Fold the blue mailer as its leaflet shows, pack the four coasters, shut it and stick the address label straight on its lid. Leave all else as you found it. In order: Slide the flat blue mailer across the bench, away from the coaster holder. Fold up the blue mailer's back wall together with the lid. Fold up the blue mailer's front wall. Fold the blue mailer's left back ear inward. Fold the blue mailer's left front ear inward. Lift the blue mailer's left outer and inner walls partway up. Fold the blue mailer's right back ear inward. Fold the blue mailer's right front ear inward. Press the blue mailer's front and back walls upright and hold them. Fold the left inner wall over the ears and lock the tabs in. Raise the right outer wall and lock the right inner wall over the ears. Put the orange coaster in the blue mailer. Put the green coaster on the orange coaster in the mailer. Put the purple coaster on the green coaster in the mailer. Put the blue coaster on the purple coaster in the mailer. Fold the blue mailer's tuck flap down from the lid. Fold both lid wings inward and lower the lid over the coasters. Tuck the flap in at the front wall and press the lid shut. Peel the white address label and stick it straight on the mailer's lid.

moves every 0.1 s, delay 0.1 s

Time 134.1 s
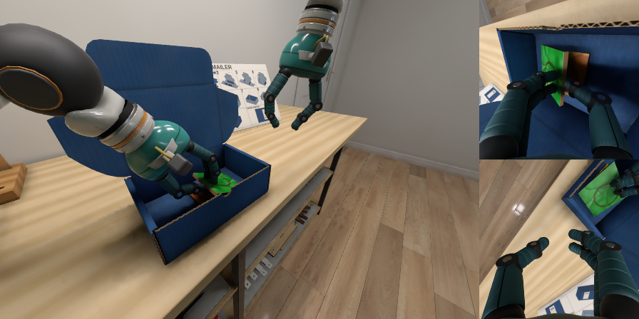C530 R528525336483598500402483501030t500476645i512522647m488523646e589463282 L483551314542582538439557445007t500514647i512490646m488490646e390501263 E500530

L490511492495500505500t500501500i500499500m500499500
L488503489t500500499i500499499m500499499
L489481489498500502500t500500499i500498499m500498499
L491459491497499503500t500502499i500498500e493470507
L491449489496497504500t500501499i500498501
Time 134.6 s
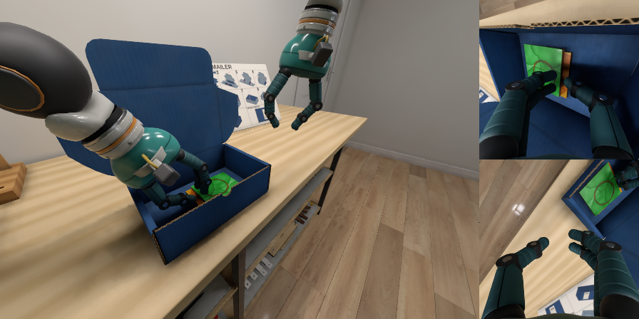C530 R528524336483599501402483501030t500476645i512522647m488523646e589463282 L478545309537587533436550442013t500517647i512487646m488487646e387494263 E500530

L488450486496495504500t500499499i500498501
L483454483496492504500
L479456481496489504500
L476457482496487504500
L474458484496486504500
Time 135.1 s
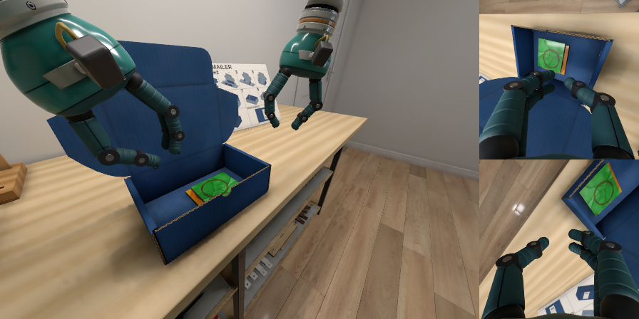C530 R528524336483598501402483501030t500476645i512522647m488523646e589463282 L469522301527591533442542430014t500517646i512486647m488486646e382477263 E500530

L470460486496485503500m500499500
L465463489496483503500m500499501
L461469494497482502500
L459475498497483501500
L455483501496483501500
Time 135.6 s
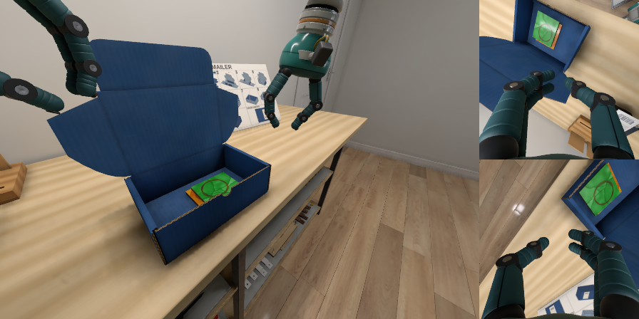C530 R528524336483598500402483501030t500476645i512522647m488523646e589463282 L448501296511594533467535412014t500516646i512486647m488485647e373462252 E500530

L451490504496482501500
L449496507496482501500
L449501508496483500500e488486466
L449506509496485500500e491487469
L449509509496486500500e494489474
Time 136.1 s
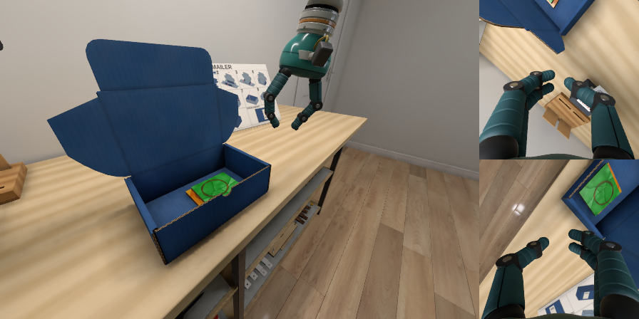C530 R528524336483598501402483501030t500476645i512522647m488523646e589463282 L423499299502596528494528404014t500516646i512486647m488485647e366454233 E500530

L450512509496486500500
L450514509496487501500
L449514509496487501500
L450515508496488500500
L451516508497488500500
